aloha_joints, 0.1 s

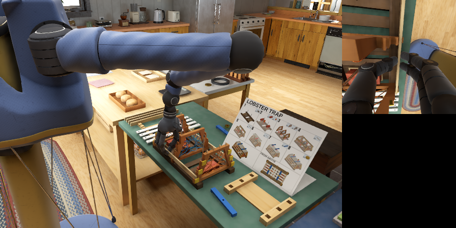R joints 95 32 -124 130 -65 -12 -7, 498 -149 848, -7 -3 -100, -98 -19 7, 2, tips 0 -13 176, 15 12 178, -15 11 178. Torso joints 774. Camera 96 -1127 1575, 35 82 -45, 92 -39 1
[1.667, 0.551, -2.159, 2.266, -1.130, -0.206, -0.131, 0.02, 0.000, -0.013, 0.176, 0.015, 0.012, 0.178, -0.015, 0.011, 0.178, 0.774]

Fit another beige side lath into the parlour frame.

[1.666, 0.551, -2.159, 2.266, -1.129, -0.207, -0.131, 0.04, 0.000, -0.015, 0.176, 0.015, 0.015, 0.178, -0.015, 0.014, 0.178, 0.774]
